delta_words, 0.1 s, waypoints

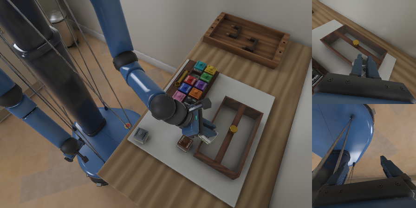R -458 1029 319, -25 95 17, -46 4 -89, 94. L 188 608 261, 78 63 -7, -8 0 -100, 17. Base. Camera 1568, -1 85 52, 100 1 0

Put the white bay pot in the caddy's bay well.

R near 1 tipaway 0 L right 1 down 1 away 99 ccw 1 close 17 B500500500
